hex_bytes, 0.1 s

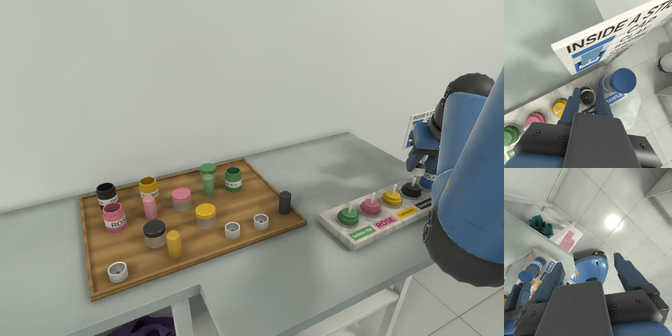R 665 270 692, 0 100 0, 97 0 -24, 94. L 386 371 650, 5 88 48, 99 0 -12, 30. Base. Camera 475, 0 51 86, 100 -1 0

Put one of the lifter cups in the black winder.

8008008008008008000007F57FB7FF800800800B87800800800
